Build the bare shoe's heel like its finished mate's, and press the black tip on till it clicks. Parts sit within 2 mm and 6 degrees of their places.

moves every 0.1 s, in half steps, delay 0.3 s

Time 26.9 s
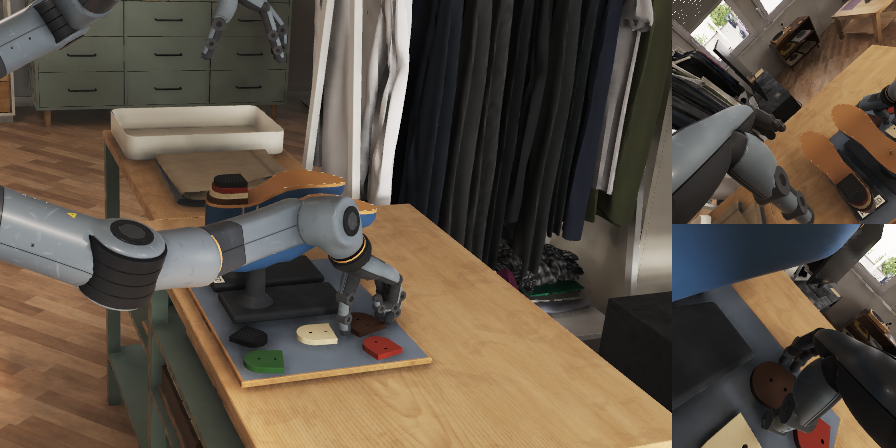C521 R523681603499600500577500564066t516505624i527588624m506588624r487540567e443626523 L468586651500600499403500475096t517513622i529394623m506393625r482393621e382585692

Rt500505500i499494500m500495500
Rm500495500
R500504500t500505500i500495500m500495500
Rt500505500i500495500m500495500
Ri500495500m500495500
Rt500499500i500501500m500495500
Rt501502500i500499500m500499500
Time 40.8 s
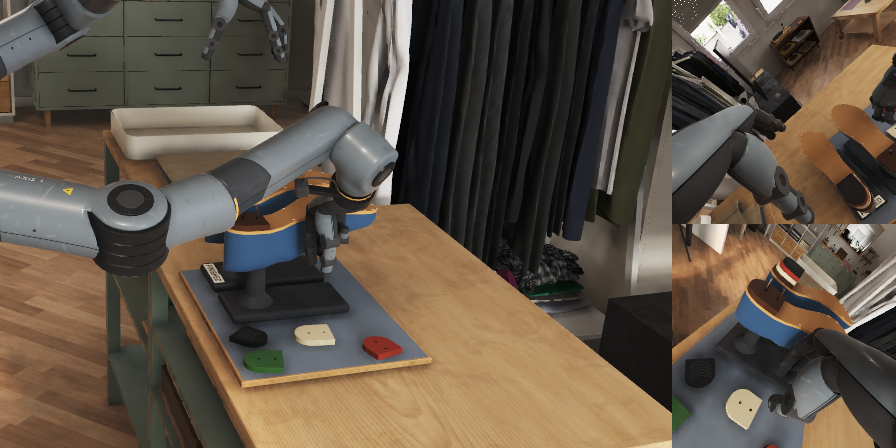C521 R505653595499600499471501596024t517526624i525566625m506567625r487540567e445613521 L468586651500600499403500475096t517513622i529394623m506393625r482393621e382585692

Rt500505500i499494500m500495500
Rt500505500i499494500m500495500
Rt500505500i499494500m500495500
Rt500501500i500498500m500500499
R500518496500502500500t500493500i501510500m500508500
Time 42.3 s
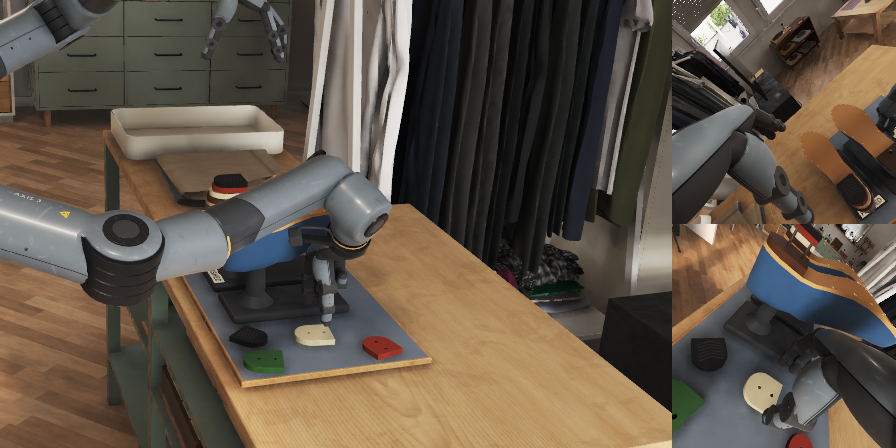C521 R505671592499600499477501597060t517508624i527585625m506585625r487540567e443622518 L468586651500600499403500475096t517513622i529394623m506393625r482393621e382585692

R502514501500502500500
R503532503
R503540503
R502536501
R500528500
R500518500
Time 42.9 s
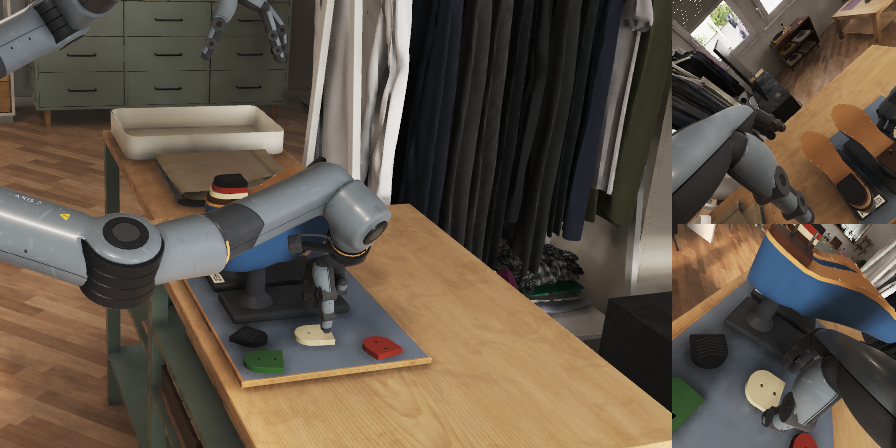C521 R505674592499600499478501598061t517508624i527586625m506586625r487540567e443623519 L468586651500600499403500475096t517513622i529394623m506393625r482393621e382585692

R500510500
hold
hold
hold
Rt500503499i500498499m500496500
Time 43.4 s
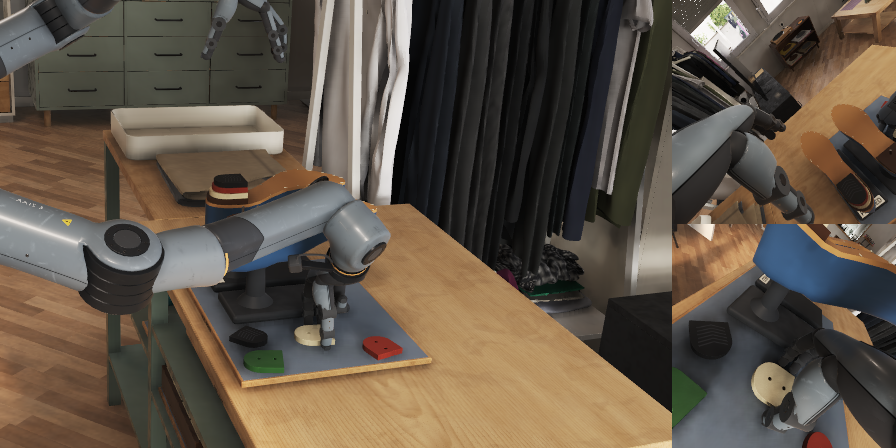C521 R505681592499600499478501598061t517508624i527586625m506585624r487540567e443626520 L468586651500600499403500475096t517513622i529394623m506393625r482393621e382585692

R500502500t500504500i500497500m500495500
Rt500505500i500496500
Rt500505500i500495500m500495500
Rm500495500
Rt500499500i500495500m500499500
Rt500499500i500499500
Rt500505500i500499500m500498500r500500499
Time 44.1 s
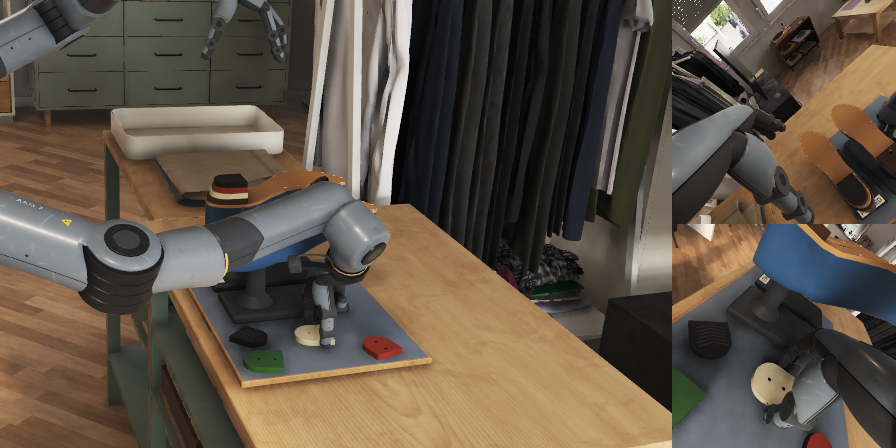C521 R505681593499600499478501598052t517513624i527582625m506581624r487540567e443626520 L468586651500600499403500475096t517513622i529394623m506393625r482393621e382585692

Rt500508500i500498500m500497500r500500497
hold
Rt500507499i500497499m500496499r500500497
Ri500496499r500500497
Rr500500497
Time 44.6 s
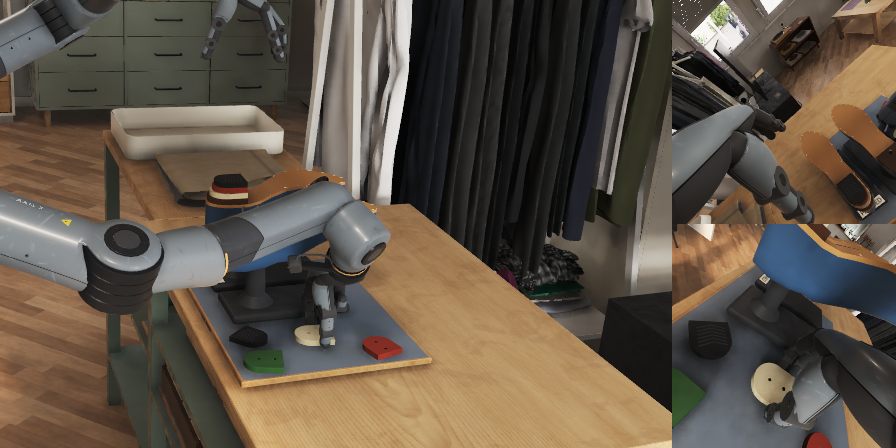C521 R505681593499600499478501598050t517514624i527580625m506580625r487540565e443626520 L468586651500600499403500475096t517513622i529394623m506393625r482393621e382585692

Rm500496500r500500497
hold
R500500500t501507500r500501498
R500494500
R500482500
R500460500e504480491
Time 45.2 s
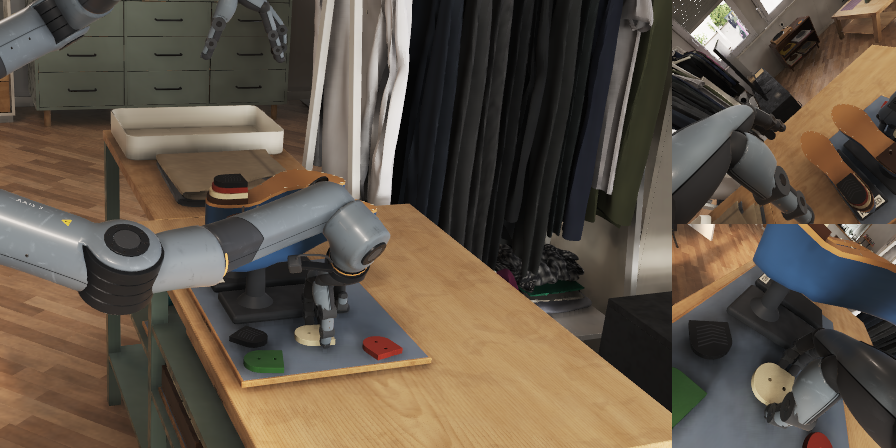C521 R505681593499600499478501598049t517514623i527579624m506580624r487541560e443626520 L468586651500600499403500475096t517513622i529394623m506393625r482393621e382585692

R497438501e507470488
R495418502500496500500e507462490
R493404506500494500500
R492400508500494500500
R488402512500492500500
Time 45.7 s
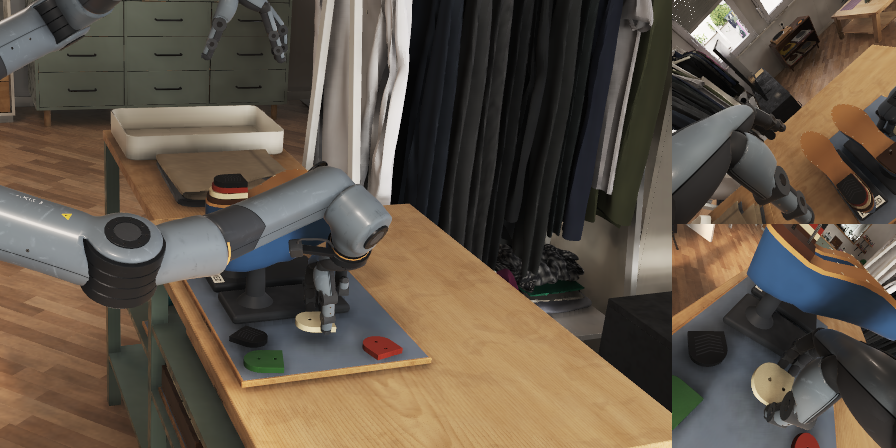C521 R506673592499600499478501598049t517514624i527579624m506579625r487541559e443622519 L468586651500600499403500475096t517513622i529394623m506393625r482393621e382585692

R485402515500492500500
R480404520499492502500
R474408530499492502500
R467422540500492500500
R459452549500494500500e502476516
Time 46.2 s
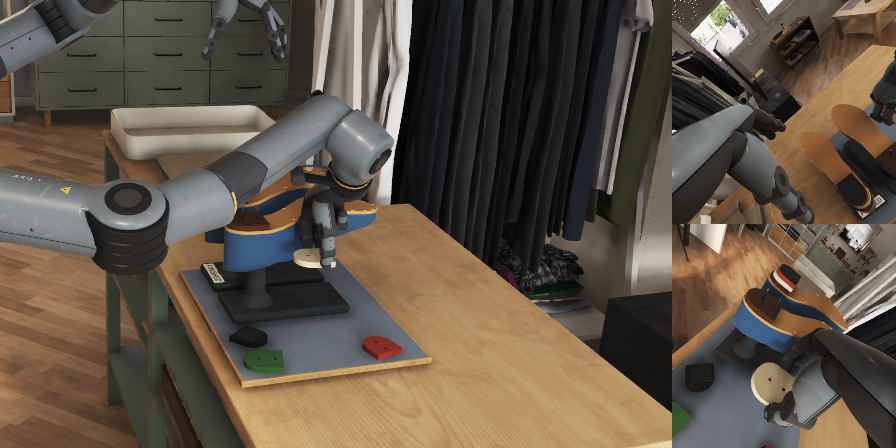C521 R503646595500600499472501596049t517514624i527579624m506579625r487541559e445611520 L468586651500600499403500475096t517513622i529394623m506393625r482393621e382585692

R456484551500496500500
R464510543500496500500
R476520529
R490514513
hold
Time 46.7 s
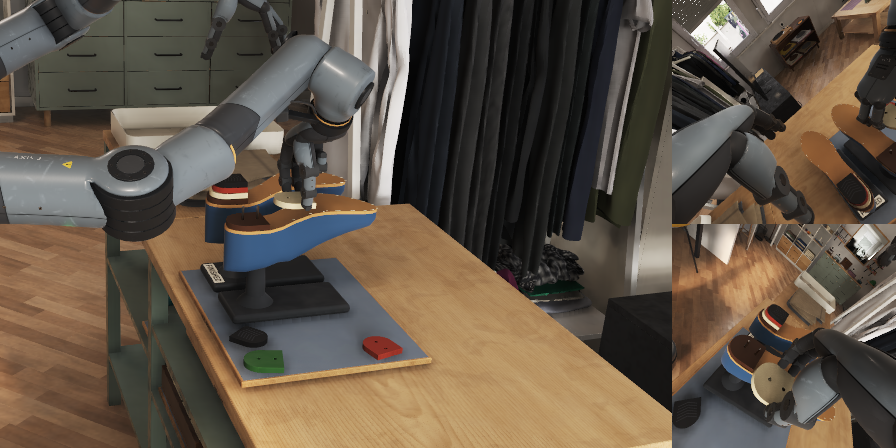C521 R494630607500600499466501594049t517514624i527579624m506579625r487541559e446604525 L468586651500600499403500475096t517513622i529394623m506393625r482393621e382585692

hold
R466500507
R439502515
R437508514
R451510511
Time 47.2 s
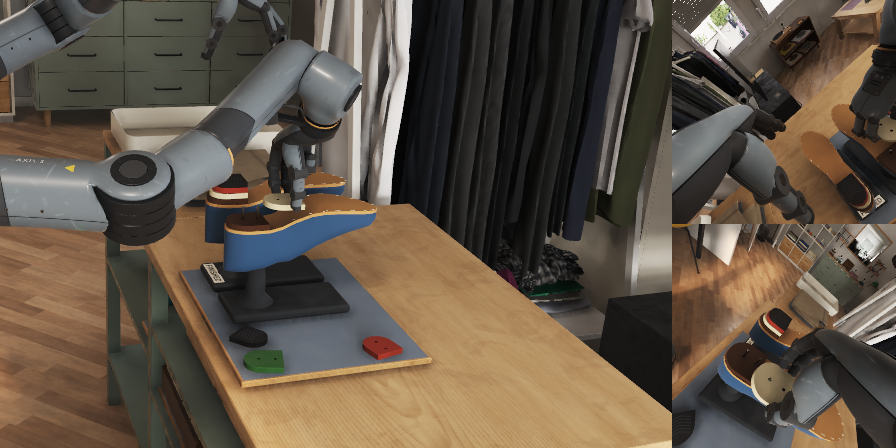C521 R491633611499600499465501594049t517514624i527579624m506579625r487541559e446606526 L468586651500600499403500475096t517513622i529394623m506393625r482393621e382585692

R472508505
hold
R500500500
hold
hold
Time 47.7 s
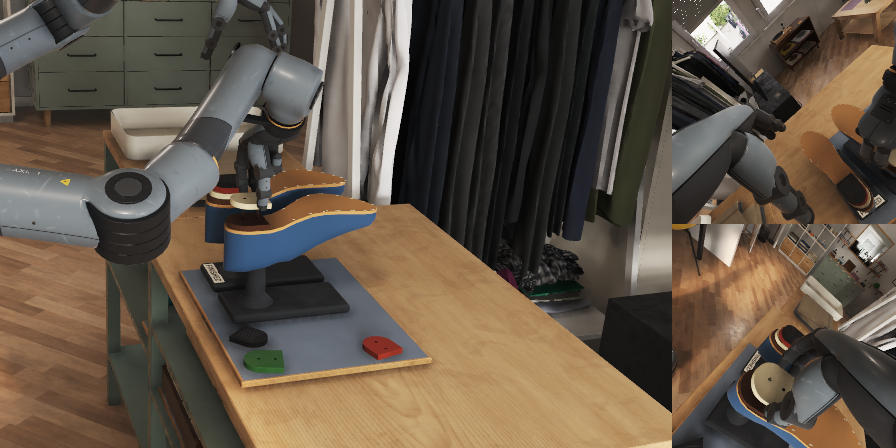C521 R477634614500600499465501594049t517514624i527579624m506579625r487541559e446610520 L468586651500600499403500475096t517513622i529394623m506393625r482393621e382585692

R499500502
R501502503500502500500
R502506501
R500510500
R498510499
R500500500
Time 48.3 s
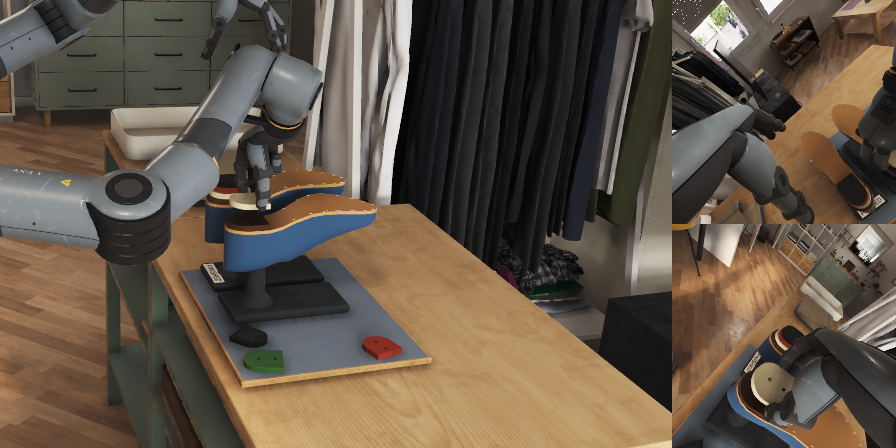C521 R477634614499600499465501594049t517514624i527579624m506579625r487541559e446610520 L468586651500600499403500475096t517513622i529394623m506393625r482393621e382585692

hold
hold
hold
hold
hold
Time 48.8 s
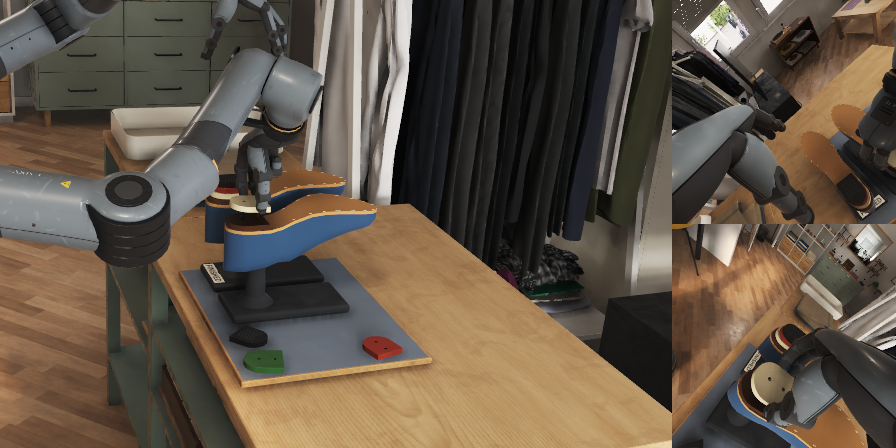C521 R478635614499600499465501594049t517514624i527579624m506579625r487541559e446610520 L468586651500600499403500475096t517513622i529394623m506393625r482393621e382585692

hold
R498502499
R498506499
R500510500
R500510500
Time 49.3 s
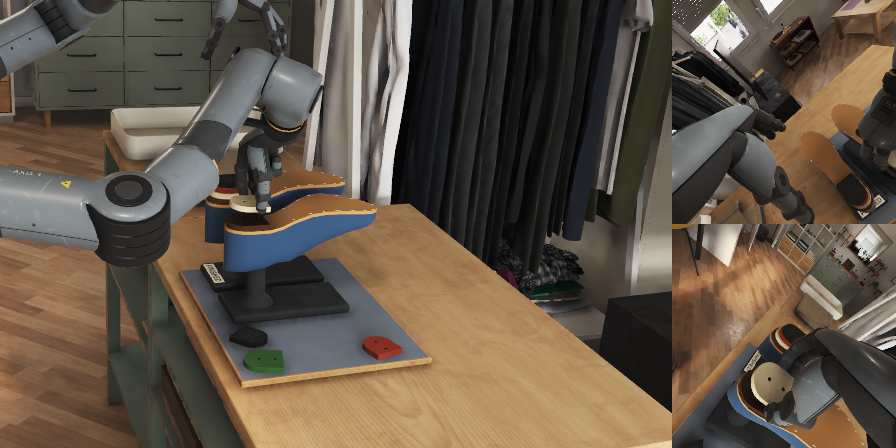C521 R478635614499600499465501594049t518514624i526579624m506579625r487541559e446610520 L468586651500600499403500475096t517513622i529394623m506393625r482393621e382585692

R500510500
R500510500
R500510500
R500510500
R500510500
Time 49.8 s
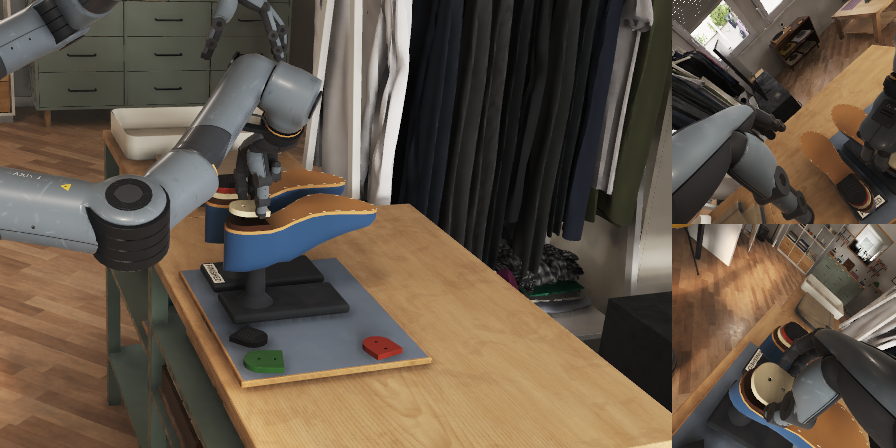C521 R477638614499600499465501594049t517514624i527579624m506579625r487541559e445611520 L468586651500600499403500475096t517513622i529394623m506393625r482393621e382585692

R500510500
R500508500
hold
hold
R500500500t500505499i500498500m500498499
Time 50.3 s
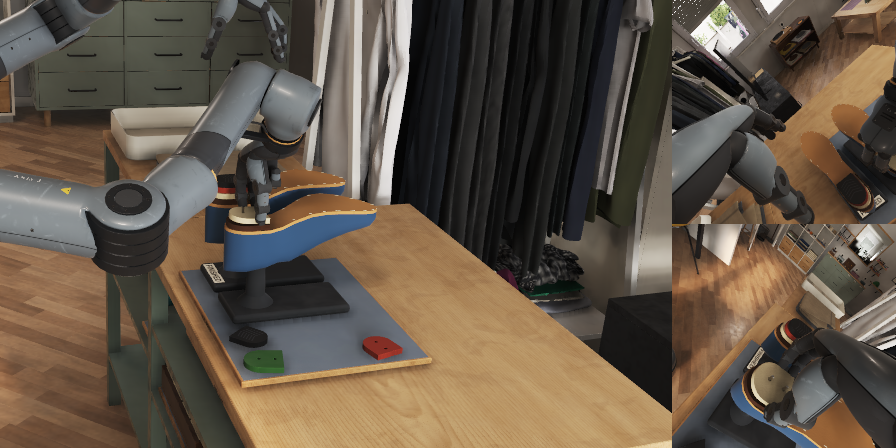C521 R477640614499600499465501594049t517514624i527579624m506579625r487541559e445613520 L468586651500600499403500475096t517513622i529394623m506393625r482393621e382585692

Rt500501500i500499500m500499500
Rt500499500i500501500m500501500
R500494500t500499500i500502500m500502500
R503474499t500498500i500502500m500502500
R511454494500502500500t500497500i500503500m500503500
R535446480500514500500t500496500i500504500m500504500r500499503
R557452466500524500500r500499505
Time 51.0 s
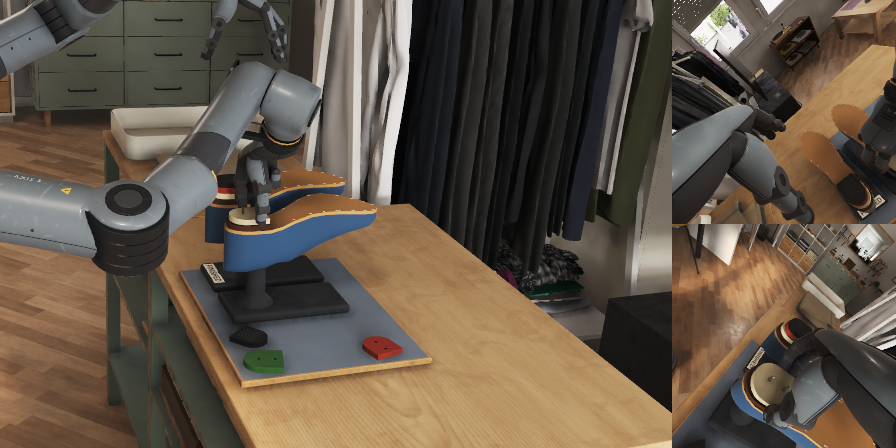C521 R477640614499600499465501594052t517512624i527581624m506581625r487541559e445613520 L468586651500600499403500475096t517513622i529394623m506393625r482393621e382585692

R571470457500530500500t500499500r500499506
R578486456500534500500
R578494456501538498500r500500503
R576498457501540498500e499488482
R573504458500540500500e499486487
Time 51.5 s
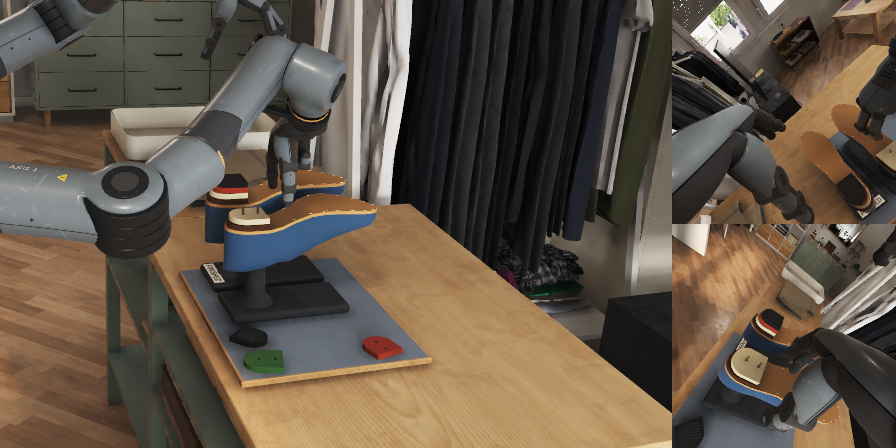C521 R491629606499600499483501599060t517508624i527585624m506585624r487540564e446607519 L468586651500600499403500475096t517513622i529394623m506393625r482393621e382585692

R573508458500540500500
R572518460501540498500
R570526461501540498500
R564538463500542500500
R556550468500542500500
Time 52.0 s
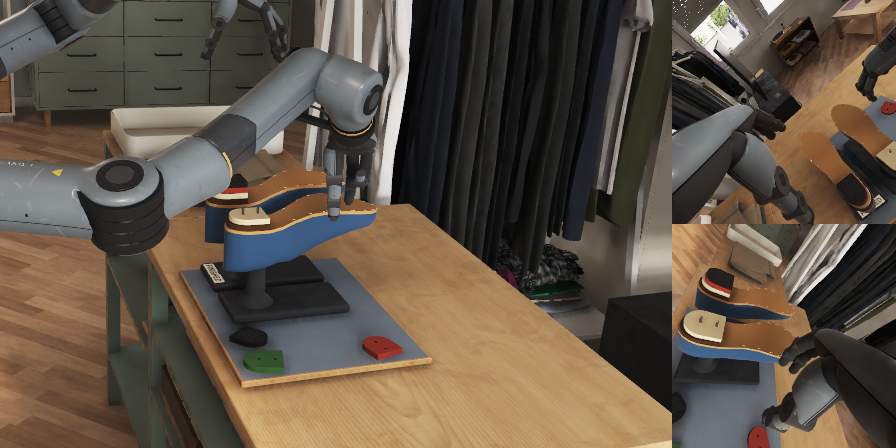C521 R511630595498600499521501598060t517509624i527585624m506585624r487540566e445604515 L468586651500600499403500475096t517513622i529394623m506393625r482393621e382585692

R544564475501540498500
R535576480499540497500
R524584486499538497500
R514588493501536498500
R508586497500532500500
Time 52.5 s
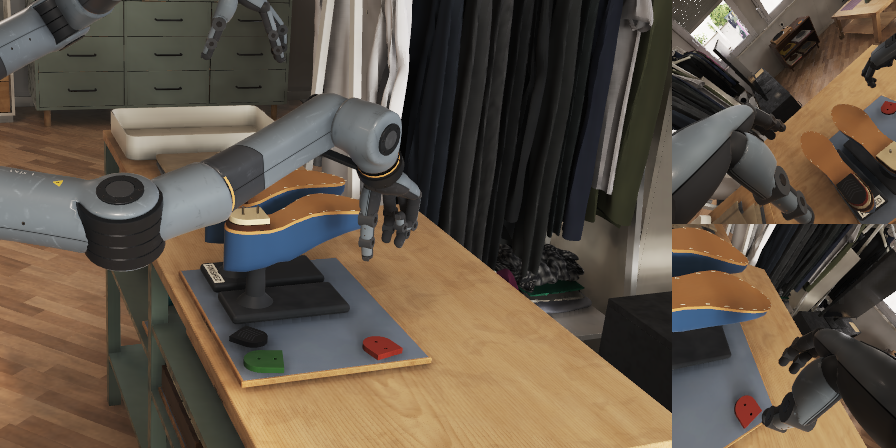C521 R527643586498600500556501583060t517509624i527585624m506585624r487540566e445608513 L468586651500600499403500475096t517513622i529394623m506393625r482393621e382585692

R504580500500528500500e493530497
R502566501501522498500
R499550502501514498500
R497528501
R500506500500502500500
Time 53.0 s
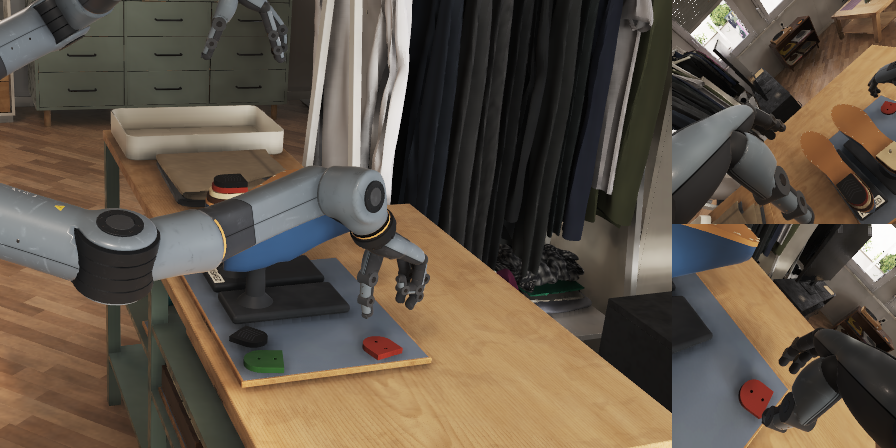C521 R530666584498600500579501562060t517509624i527585624m506585624r487540566e443618511 L468586651500600499403500475096t517513622i529394623m506393625r482393621e382585692

hold
hold
R500520500
R500540500500502500500
R500544500
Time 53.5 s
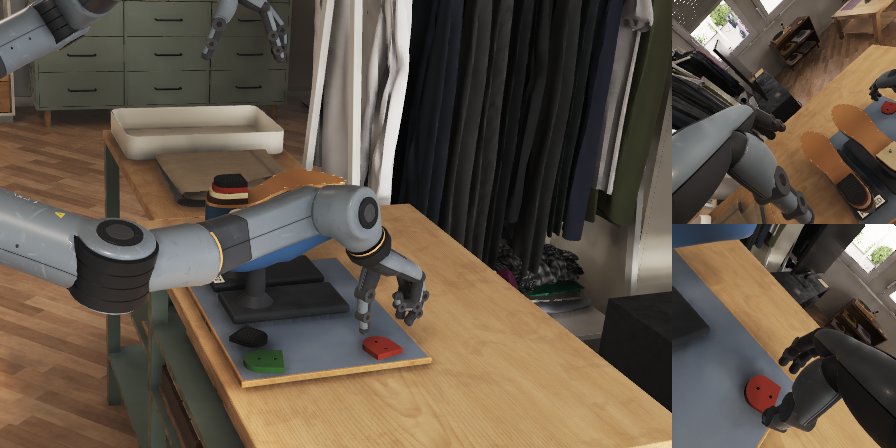C521 R530671584499600500581501558060t517509624i527585624m506585624r487540566e442621511 L468586651500600499403500475096t517513622i529394623m506393625r482393621e382585692

R500532500
R498524499
R498516499
R500508500
hold
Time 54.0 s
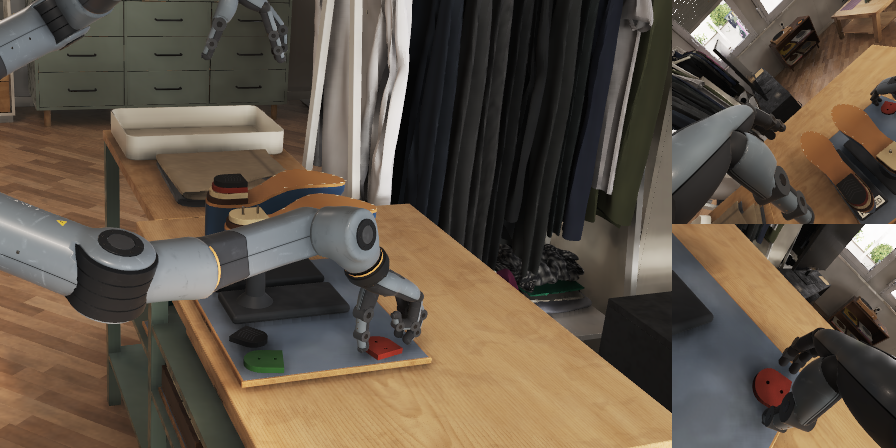C521 R530679584499600500582501557060t517509624i527585624m506585624r487540566e442625512 L468586651500600499403500475096t517513622i529394623m506393625r482393621e382585692

hold
Rt500505500i499494501m500495501
hold
Rm500495500
Rt500504500i500495500m500494500
Rt500504500i499494500m500494500
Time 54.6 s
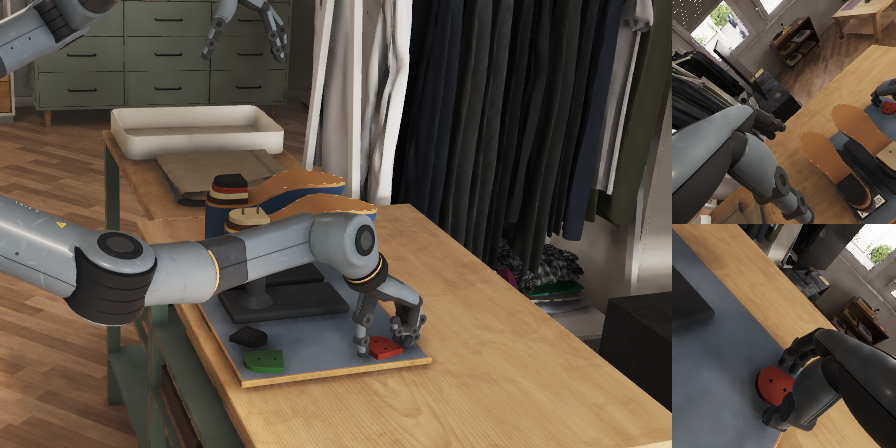C521 R530681584499600500582501557055t517511624i527582625m506583625r487540566e442626513 L468586651500600499403500475096t517513622i529394623m506393625r482393621e382585692

Rm500495500
Rt500499500i500499500m500494500
Rt500503499i500498499m500499499
Rt500508499i500496499m500498499r500500497
Rm500499499
R501502498m500497500r500500497
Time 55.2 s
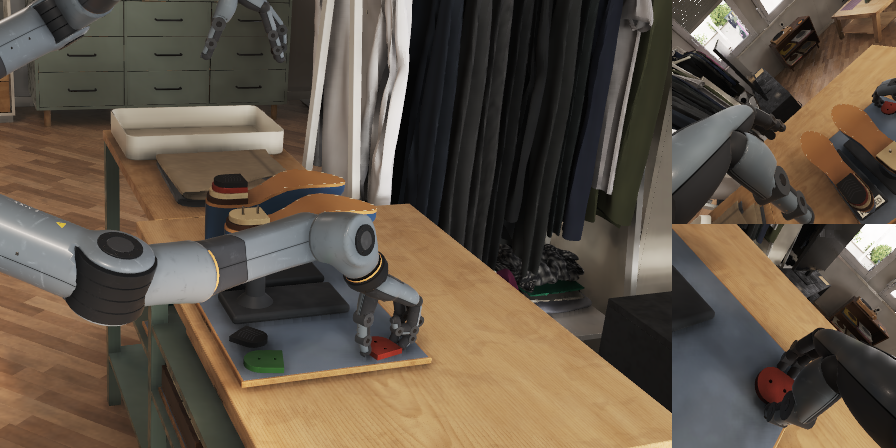C521 R530681584499600500582501557046t517513624i526576625m506575625r487540566e442626513 L468586651500600499403500475096t517513622i529394623m506393625r482393621e382585692

Ri500496500r500500497
Rr500500497
Rm500497499r500500497
hold
R500500500r500501498
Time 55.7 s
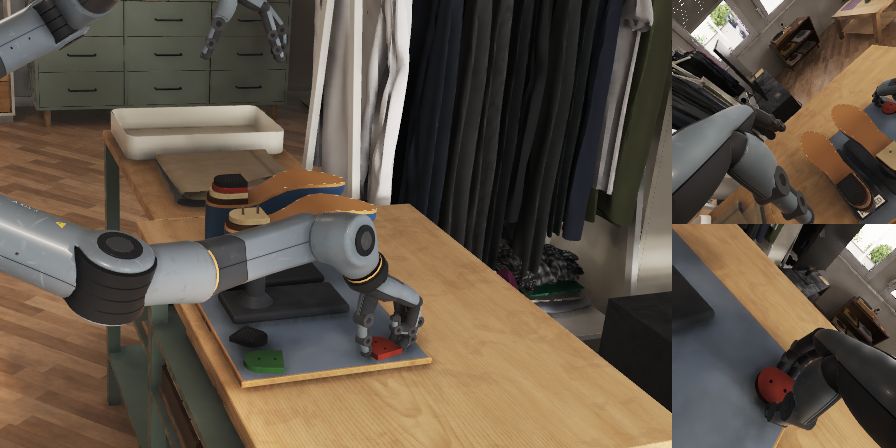C521 R530681584499600500582501557044t517515623i526576625m506576625r487540562e442626513 L468586651500600499403500475096t517513622i529394623m506393625r482393621e382585692

R500494500
R500476500
R498450499500498500500
R495430502500488500500
R489416506500476500500e508458491
R485412509500466500500
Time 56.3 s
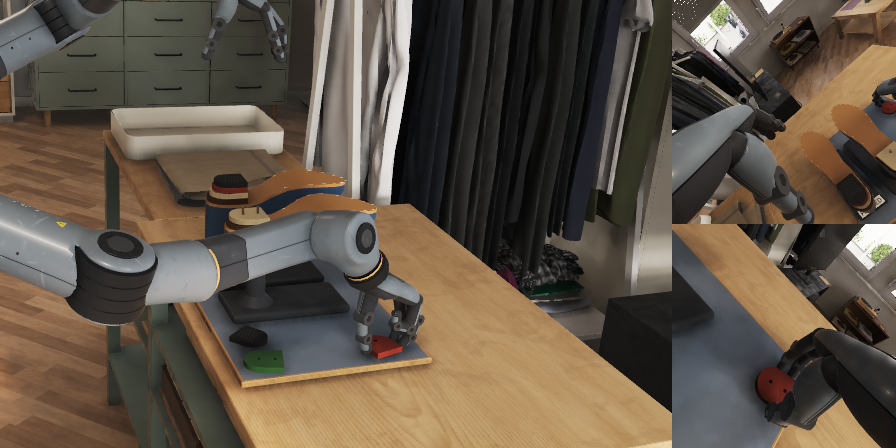C521 R530679584499600500582501557044t517515623i526575625m506576624r487541559e442625512 L468586651500600499403500475096t517513622i529394623m506393625r482393621e382585692

R482416512500460500500
R479420513499458502500
R474424515499456502500
R470428519500456500500
R467432520500454500500
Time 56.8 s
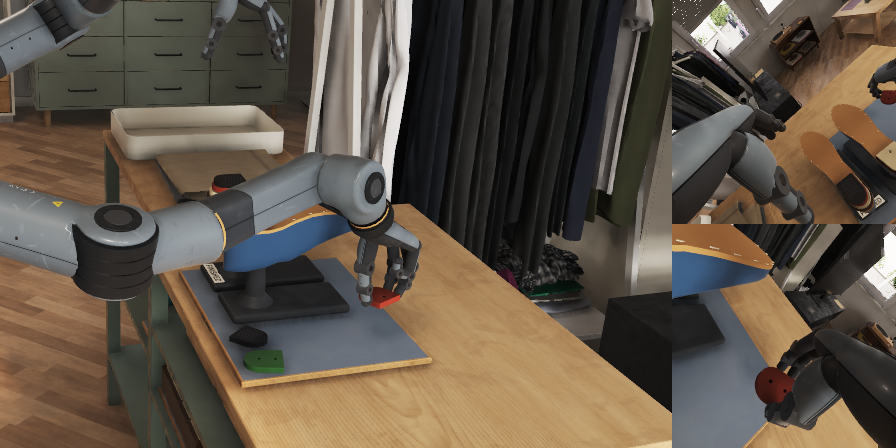C521 R527657586499600500566500575044t517515623i526575625m506576624r487541559e443616510 L468586651500600499403500475096t517513622i529394623m506393625r482393621e382585692

R462436522499454502500
R457442527499454502500
R451452533500454500500
R444462537498456499500
R437474540498456499500
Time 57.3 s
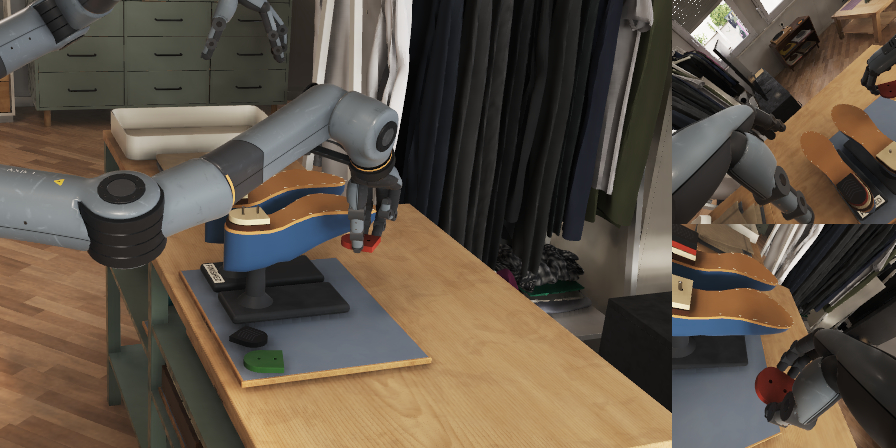C521 R518638591499600500529501596044t517515623i526575625m506576624r487541559e445607515 L468586651500600499403500475096t517513622i529394623m506393625r482393621e382585692

R433484543499458502500t502507499r500501499e503490519
R433498543499460502500
R437508540499464502500
R444516537499472502500
R457518529500480500500
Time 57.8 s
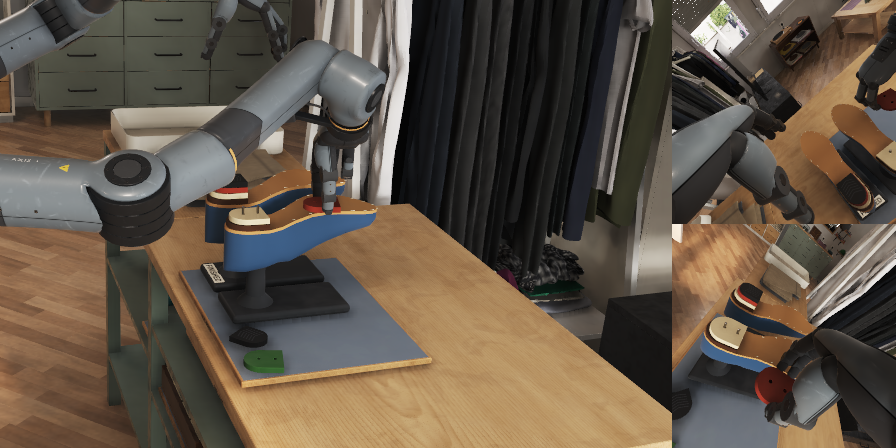C521 R503629602500600499487501599044t517515623i526575625m506576624r487542558e446604522 L468586651500600499403500475096t517513622i529394623m506393625r482393621e382585692

R472514518500488500500
R489506506
hold
R501500498
Rt499507500
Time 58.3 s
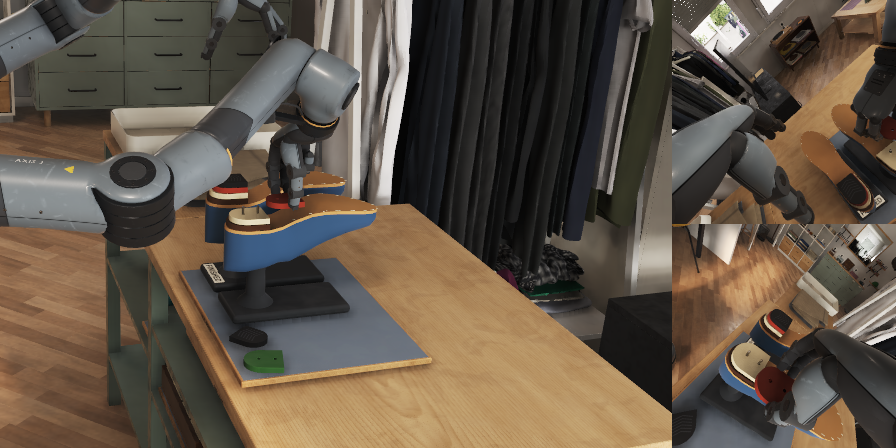C521 R490632610500600499464501593044t518515623i526576625m506576624r487542558e446606525 L468586651500600499403500475096t517513622i529394623m506393625r482393621e381585693

R483500504
R453500512
R440504517
R445508515
R463508510e498504484
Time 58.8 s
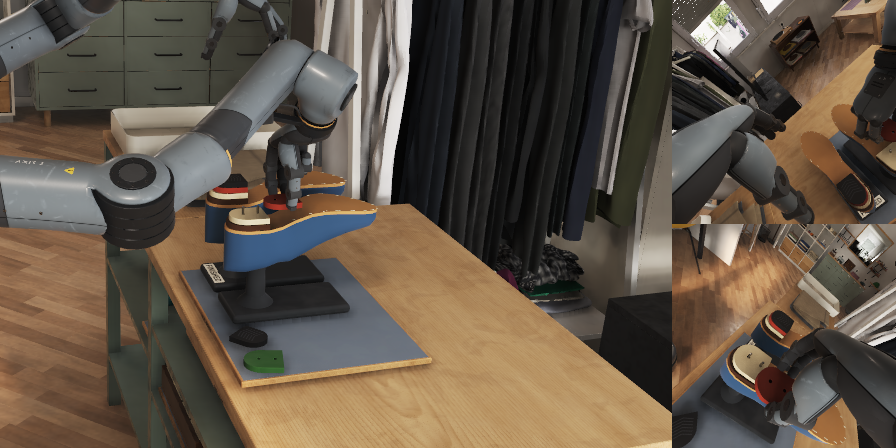C521 R488632611499600499464501593044t517515624i526575625m506576624r487542558e446607525 L468586651500600499403500475096t517513622i529394623m506393625r482393621e381585693

R483506504
hold
hold
hold
R500500500500502500500
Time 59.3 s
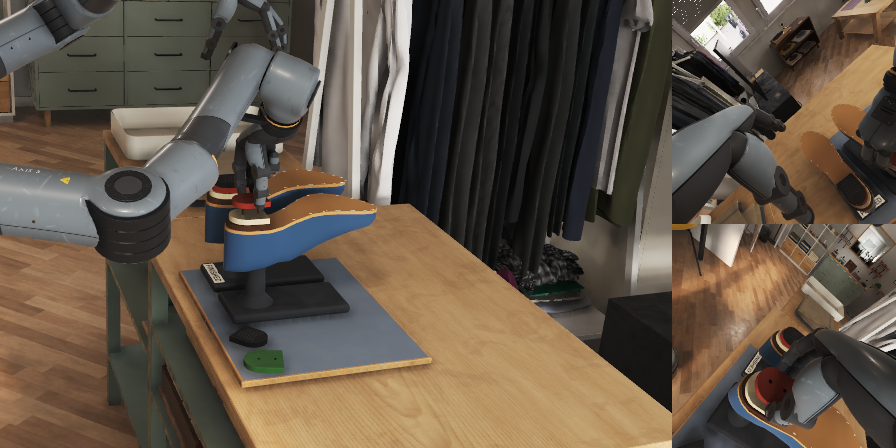C521 R477634614500600499464501593044t517515624i526575625m506576624r487542558e446609520 L468586651500600499403500475096t517513622i529394623m506393625r482393621e382585692

R500502500t502507499
R500504500500502500500
R500508500
R501510498
R498510499
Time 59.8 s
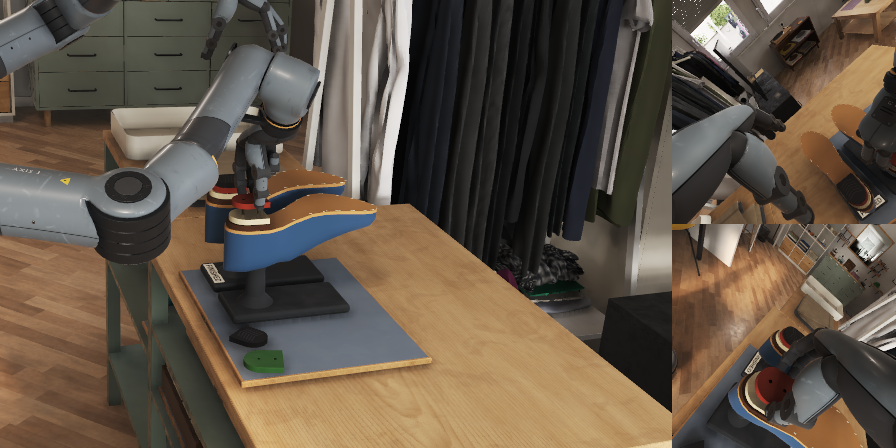C521 R477634614499600499465501594044t517515624i526575625m506576624r487542558e446609520 L468586651500600499403500475096t517513622i529394623m506393625r482393621e382585692

R498508499
R500508500
R500508500
R500508500
R500506500
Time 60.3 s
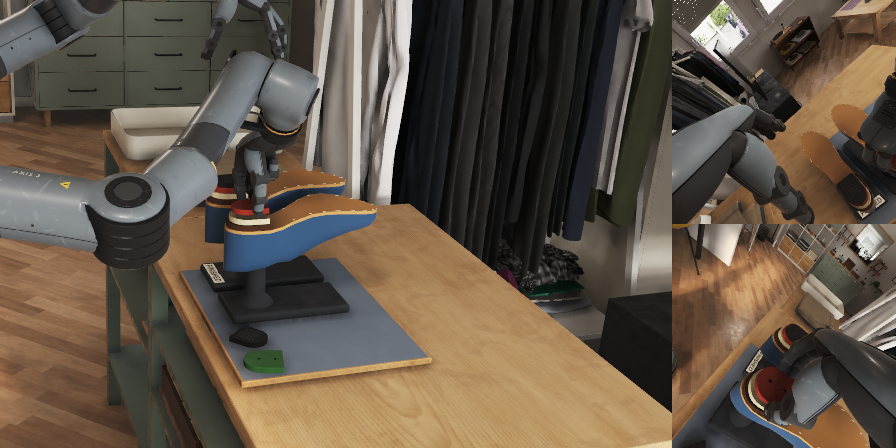C521 R477637614499600499465501594044t518515624i526575625m506576624r487542558e446610519 L468586651500600499403500475096t517513622i529394623m506393625r482393621e382585692

R500504500
Rt499507499i500496499m500498500
hold
hold
hold
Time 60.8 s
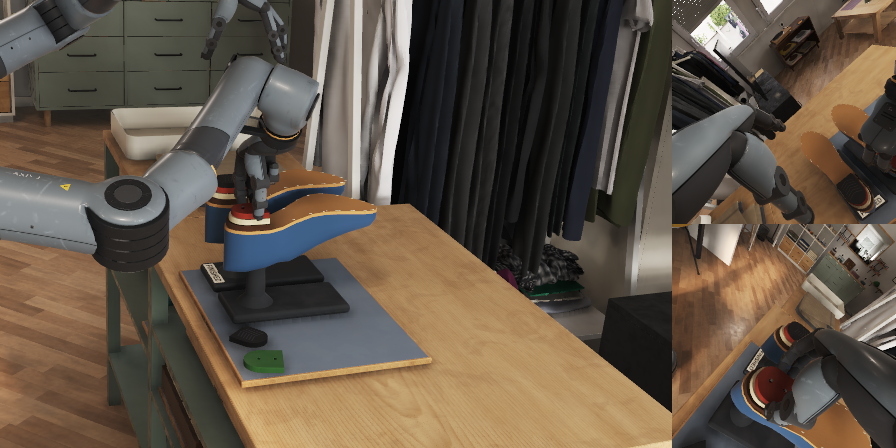C521 R477638614499600499465501594044t518515624i526575625m506576624r487542558e445611519 L468586651500600499403500475096t517513622i529394623m506393625r482393621e382585692

R500500500t501503500i500498500m500499500
R500498500t501500500i500500501m500499500
Rt500499500i500501500m500501500
R500496500t500498500i500502500m500502500
R499478497500498500500t500498500i500502500m500503500
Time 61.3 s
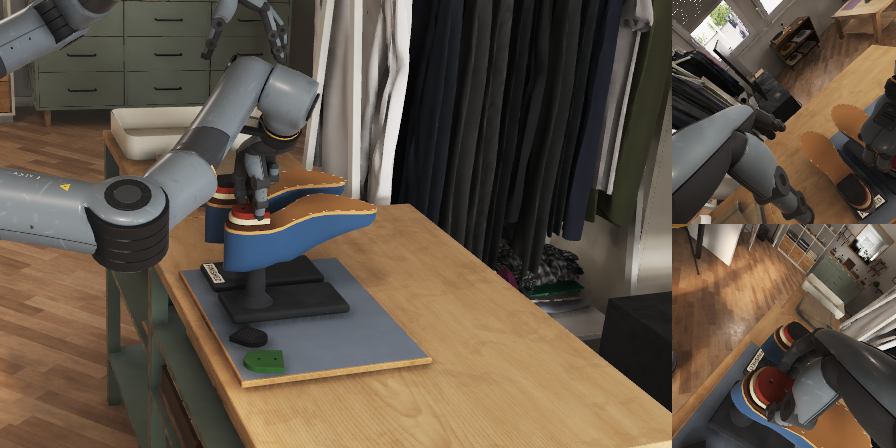C521 R477638614499600499465501594045t517515623i526576625m506576625r487542558e445611519 L468586651500600499403500475096t517513622i529394623m506393625r482393621e382585692

R500458489500494500500t500497500i500503500m500503500
R504452462500486500500t500495500i501507500m500507500r500499504
R506460433500478500500t500497500r500499505
R508486418500472500500t500498500r500499505
R509512414500470500500r500499505
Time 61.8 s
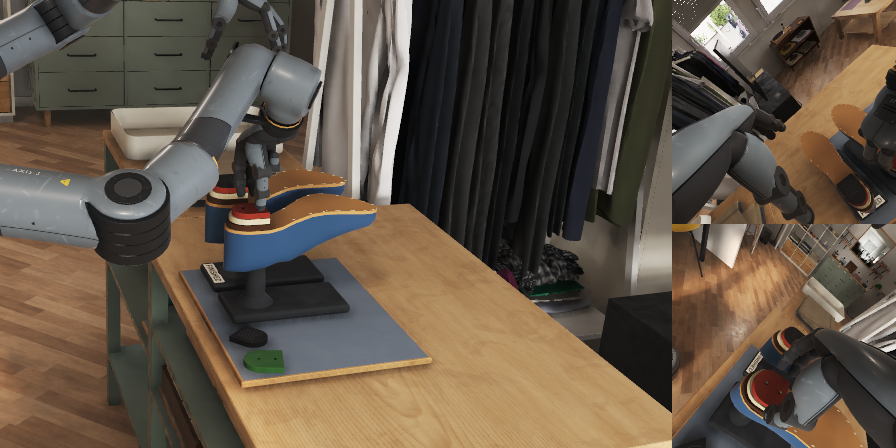C521 R477632612499600499462501593052t517511623i526579625m506580625r487542558e446609520 L468586651500600499403500475096t517513622i529394623m506393625r482393621e382585692

R508540427499468502500
R505562443499468502500e494520478
R504578462497468501500r500500501
R503584477498468499500r500500501
R501588487500468500500
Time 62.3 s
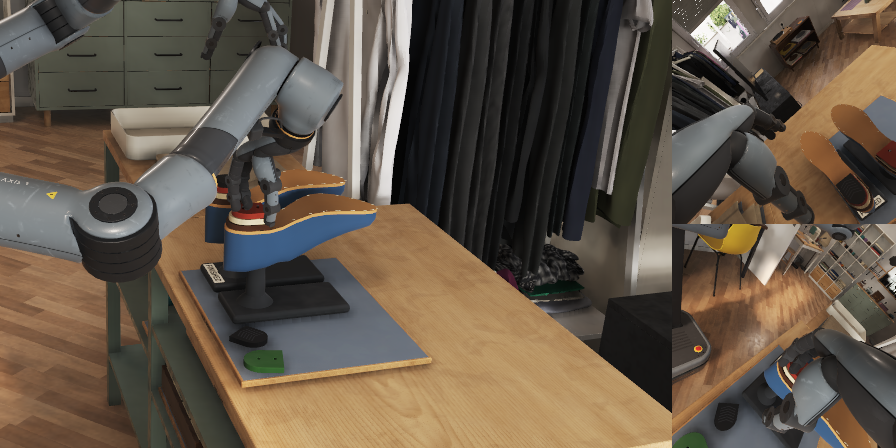C521 R479634592500600499439500579059t517509623i527584625m506585625r487540566e444610510 L468586651500600499403500475096t517513622i529394623m506393625r482393621e382585692

R501588494499470502500
R502586496497474501500
R501578498500478500500
R500562500500484500500
R500546500500490500500
